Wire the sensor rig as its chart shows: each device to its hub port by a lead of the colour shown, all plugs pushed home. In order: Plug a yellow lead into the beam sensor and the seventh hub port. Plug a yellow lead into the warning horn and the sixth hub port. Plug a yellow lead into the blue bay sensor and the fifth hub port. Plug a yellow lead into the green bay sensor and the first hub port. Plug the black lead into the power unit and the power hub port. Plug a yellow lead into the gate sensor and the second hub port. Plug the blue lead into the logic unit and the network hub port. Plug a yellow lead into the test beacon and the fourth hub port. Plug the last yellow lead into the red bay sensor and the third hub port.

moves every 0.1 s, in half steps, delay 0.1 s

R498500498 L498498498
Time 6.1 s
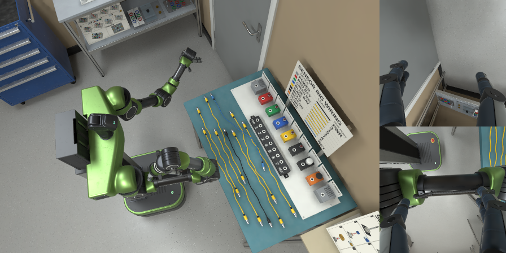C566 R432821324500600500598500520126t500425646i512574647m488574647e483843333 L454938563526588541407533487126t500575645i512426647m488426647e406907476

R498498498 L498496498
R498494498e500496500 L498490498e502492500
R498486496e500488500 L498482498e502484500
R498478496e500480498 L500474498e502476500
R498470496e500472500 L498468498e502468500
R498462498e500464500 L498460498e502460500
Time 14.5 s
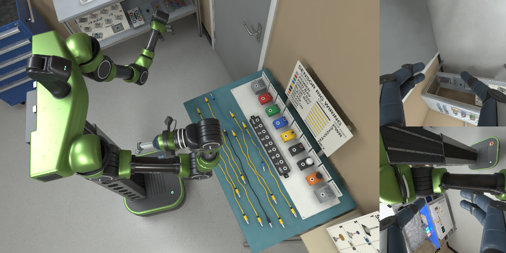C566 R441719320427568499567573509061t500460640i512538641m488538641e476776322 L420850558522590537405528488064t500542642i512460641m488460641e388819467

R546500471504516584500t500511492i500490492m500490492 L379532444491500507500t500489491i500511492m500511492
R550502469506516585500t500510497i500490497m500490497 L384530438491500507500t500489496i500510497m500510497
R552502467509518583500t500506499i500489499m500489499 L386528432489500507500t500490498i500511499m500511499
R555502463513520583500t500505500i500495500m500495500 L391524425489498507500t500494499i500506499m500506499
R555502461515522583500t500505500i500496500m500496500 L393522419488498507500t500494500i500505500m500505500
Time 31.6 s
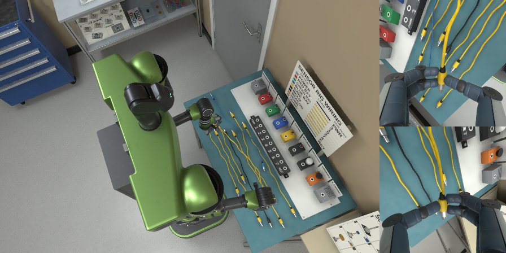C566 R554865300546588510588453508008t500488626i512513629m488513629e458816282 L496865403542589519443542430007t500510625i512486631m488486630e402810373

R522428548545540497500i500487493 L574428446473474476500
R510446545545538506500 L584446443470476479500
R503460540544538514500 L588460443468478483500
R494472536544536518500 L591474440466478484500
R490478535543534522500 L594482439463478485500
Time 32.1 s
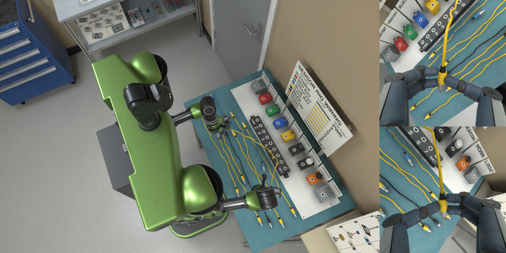C566 R558850310553582522583455468008t500488626i512513629m488512629e460816283 L511850391552584512465534413007t500510625i512486631m488486630e406812379

R488480534544530524500 L600490439458480481500
R490482535544528524500 L607494440453482477500
R503482536544522520500 L613502447452486470500
R515486538540518514500 L616510454454490464500
R525488538536512506500 L614520464460492456500
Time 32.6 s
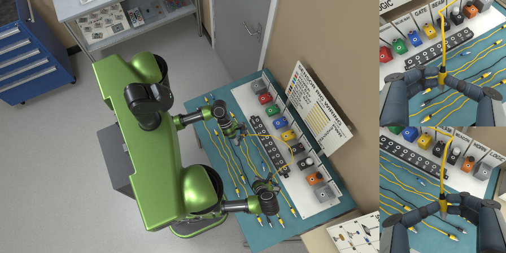C566 R557846318546581537578484439008t500488626i512513629m488512629e461816285 L533848378563578496481510402007t500510625i512486631m488486630e417816384

R528490537530508499500 L613526473467492448500i500514491m500513492
R528492533526506494500 L610534480478490443500
R525494528522504488500 L609538486487488441500
R522494524520504482500 L614542490497486443500
R522494524520502482500 L621542493503484445500
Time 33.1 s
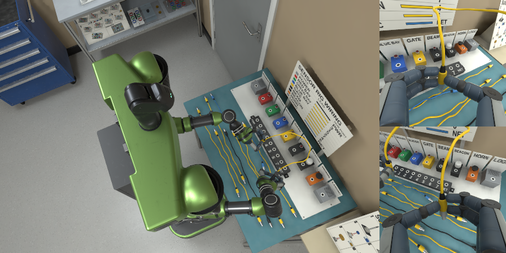C566 R563844326548571551574498433008t500488626i512513629m488512629e463817286 L558852371586548485487493401007t500510625i512486630m488487630e427818386

R522494526518502482500 L627542496506484453500
R522496524518504483500 L629540496510486461500
R520496521515504485500 L622534498510488470500
R517496518512504487500 L611528498510490476500
R512496513509502489500i500486492m500487493 L593522499507492483500
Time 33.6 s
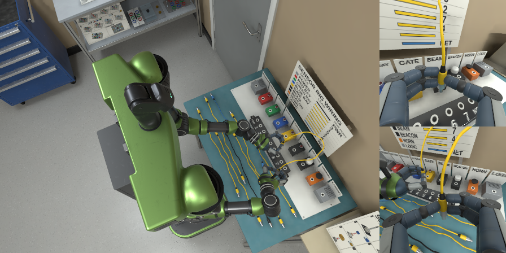C566 R568843331557558558572499431008t500488626i512513629m488512629e463817285 L585860370598518495495499400007t500510625i512486630m488487630e451818388

R508496512508502490500 L576516499505494489500
R504496510 L558510500503496493500
R503498508504500495500 L543506500
R502498505 L523504501501498498500
hold
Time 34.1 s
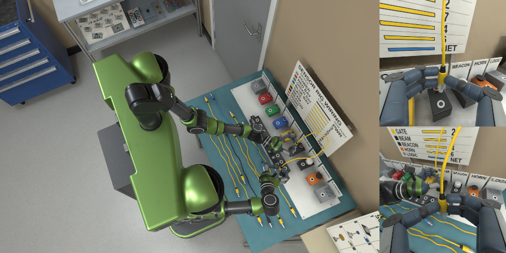C566 R571842334561551560571498430008t500488626i512513629m488512629e462817285 L602863370600509500500502400007t500510625i512486630m488487630e473812388

hold
hold
hold
hold
hold
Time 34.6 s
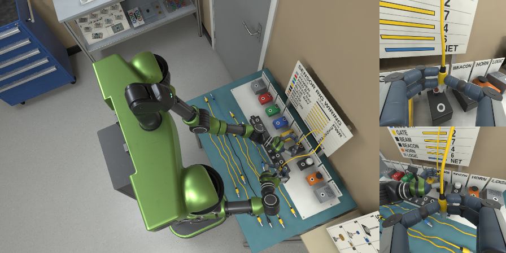C566 R571842334561550561571498430008t500488626i512513629m488512629e463817285 L603864370600509501500502400007t500510625i512486630m488487630e475811388

R496498500 L497498501
hold
L496496500
hold
hold
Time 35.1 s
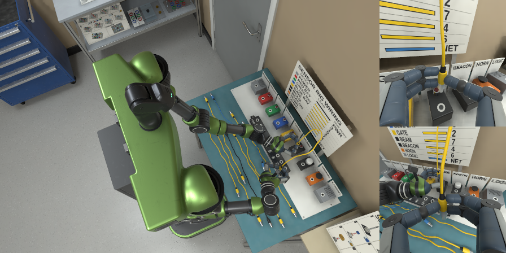C566 R571842334561550561571498430008t500488626i512513629m488512629e462817285 L603863370600509501500502400007t500510625i512486630m488487630e475811388

hold
L498500499
R498508499e500510500 L498508499e503508499
R498524499e500526500 L498524499e502526501
R498544499e500542500 L497544501e504542500
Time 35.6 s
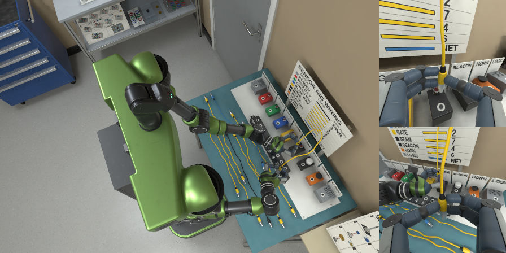C566 R571843334561550561571498430008t500488626i512513629m488512629e462817285 L603864370600509501500502400007t500510625i512486630m488487630e475812388

R497554501e500552500 L497554501e504550500
R497554501e500554500 L499554502e502552501
R497542501e500548500 L498542499e498550499
R498524499 L498524499e498532499
hold
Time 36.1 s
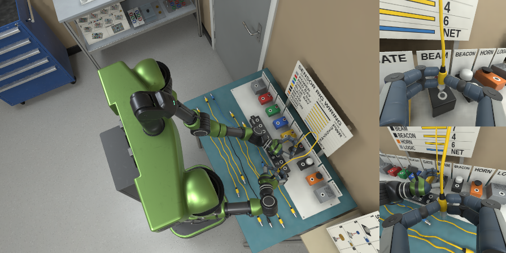C566 R571853334561550561571498430008t500488626i512513629m488512629e462827285 L603875370600509501500502400007t500510625i512486630m488487630e475821388

hold
hold
R497500501
hold
hold
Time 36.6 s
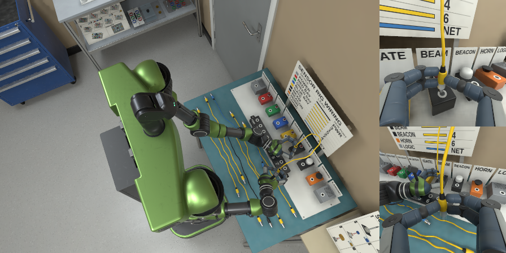C566 R571854334561550561571498430008t500488626i512513629m488512629e462828285 L603875370600509501500502400007t500510625i512486630m488487630e475823388

hold
L497498501
L498500499
L502504496
L502506494498500499500
L502510496
Rt500513493i500486491m500487494 L499510497
L498512499
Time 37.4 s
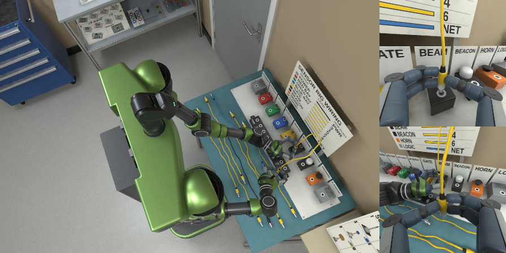C566 R571854334561550561571498430008t500488626i512513629m488512629e462828285 L603877370600508501500502400007t500510625i512486630m488487630e477822387

L496510498
hold
L497502501
hold
hold
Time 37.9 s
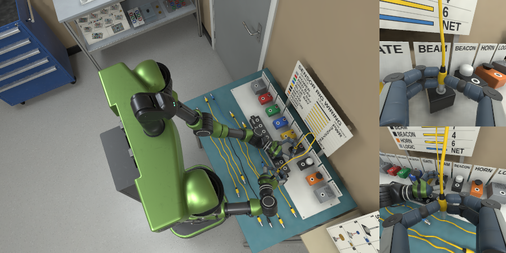C566 R571854334561550561571498430008t500488627i512513629m488512630e462828285 L603878369600508501500501400007t500510625i512486630m488487630e479821387

hold
hold
hold
hold
hold
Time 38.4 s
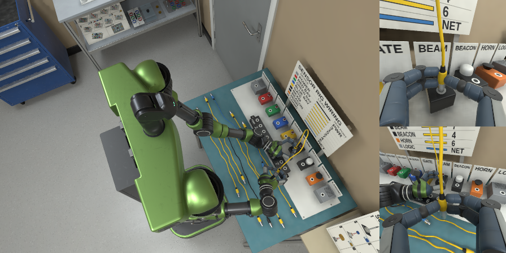C566 R571854334561550561571498430008t500488627i512513629m488512630e462828285 L603879369600508500500501400007t500510625i512486630m488487630e479821387

hold
hold
L497504501
L497510501
L497514501
L497516501
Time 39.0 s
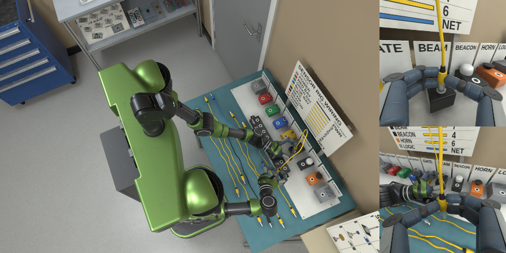C566 R570854334561550561571498430008t500488627i512513629m488512630e462828285 L603879369600508500500501400007t500510625i512486630m488487630e480821387

L497518501
L497518501
hold
hold
hold
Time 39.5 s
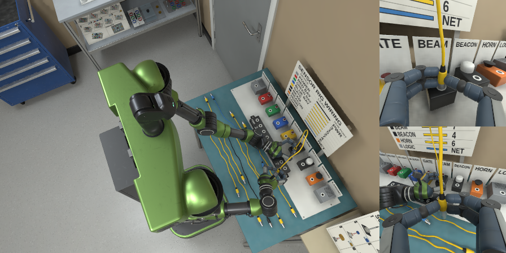C566 R570854334562550561571498430008t500488627i512513629m488512630e463828285 L604881369600508500500501400007t500510625i512486630m488487630e484819387

hold
L497502501t500495498i500508496m500507497
L496496500t500500499i500501500m500501500
L491488501t500501500i500499500m500499500
L485478500499500497500t500502500i500497500m500498500
L474464500t500502500i500497499m500497499
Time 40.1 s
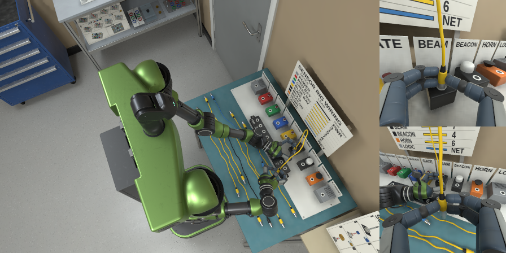C566 R571854334561550561571498430008t500488627i512513629m488512630e463828285 L603881370600509500500501400010t500512625i512485631m488485631e481820387

L461454499500502496500
Rt500514491i500487492m500487492 L444448501t500502502i500498500m500498500
L428444501t500504503
L411442500501500498500t500504503m500499501
L393442502503500499500t500504503
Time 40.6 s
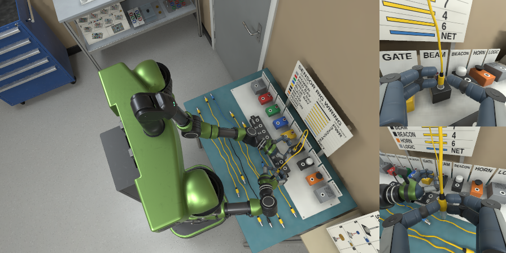C566 R570854334561550561571498430008t500488626i512513629m488512630e462828285 L593871369600508500500501400017t500516627i512482631m488483630e463827388

L374448507510502497500
L357454513517504496500m500499500
L345466519526508495500
L342476526534508497500
L342488533541510500500
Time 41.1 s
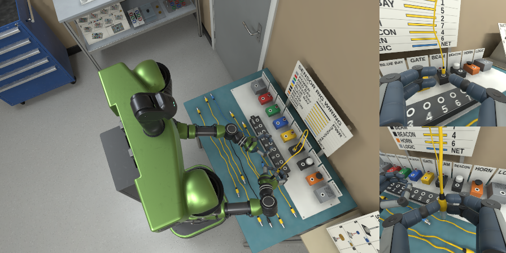C566 R570854334561550561571498430008t500488626i512513629m488512630e463828285 L565861372600507497497512401020t500519629i512482631m488482631e431830387

L344496538547510502500
L352500545552508506500
L373502558555506509500
L437502585557504508500
L504504612558502506500
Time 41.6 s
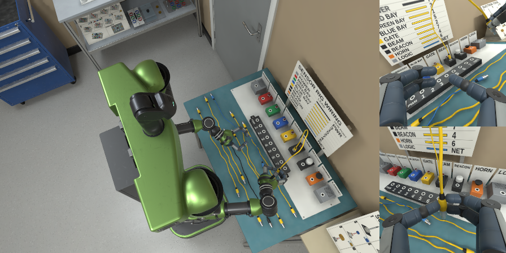C566 R570854334561550561571498430008t500488626i512513629m488512630e463828285 L535860381599512495490545411020t500519629i512482631m488481631e403823379

L553504630558504506500
L567504638558506511500
L542502634560508518500
L507498626561508525500
L466496614560506533500
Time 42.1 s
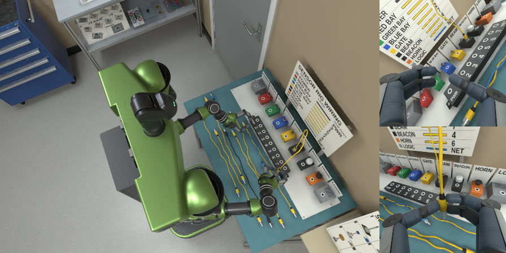C566 R571854334561550561571498430008t500488626i512513629m488512630e463828285 L543861407598521496481577439020t500519629i512482631m488481631e417827375

L439498602558504539500
R494500504506500496500 L415502593553502545500
R495506511511500489500 L399506584549500550500
R497516523518500482500 L383512575542496556500
R499526534524500478500 L372518569536494560500
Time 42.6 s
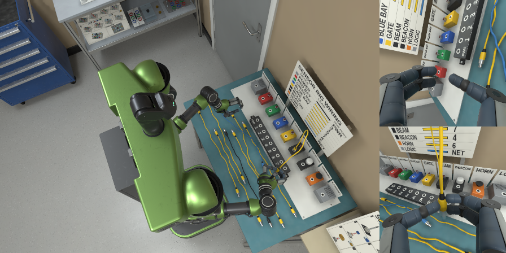C566 R570854336563546563571498430008t500488626i512513629m488512630e462828285 L528862428587548507455585472020t500519629i512482631m488481631e422828374

R514548551529502471500 L364526563528490563500
R531570562532502470500 L362532558521488565500
R543582563527502472500 L361542549514484566500
R549580559522500479500 L360552540506482565500
R547570549515500485500 L362562526497480559500
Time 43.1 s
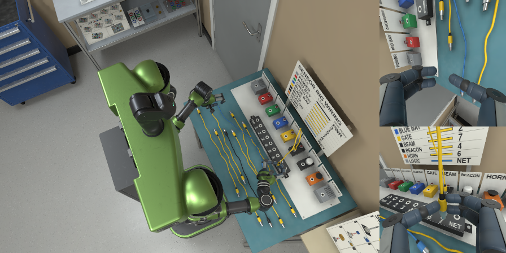C566 R576866347570519569570498429008t500488626i512513629m488512630e466829283 L499869441557579523423561481020t500519629i512482631m488481631e422827370

R540558540512502487500 L364570511489476554500
R528544531506502491500 L380572498484478543500
R519532523502502494500 L401570490484480534500
R510518513 L429562488485486526500
R504508506501500498500 L454552490486490518500
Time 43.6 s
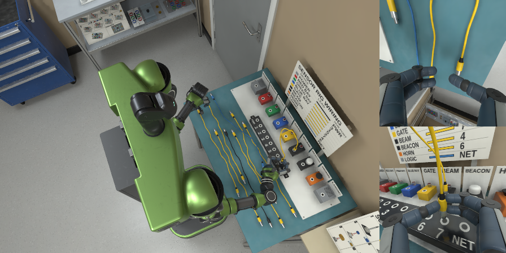C566 R583876355572509569570498428008t500488626i512513629m488512630e481830285 L473883443524594522412531465020t500519629i512482631m488481631e424827367

L476534495
R500500500500500500500
L496504498499498502500
hold
hold
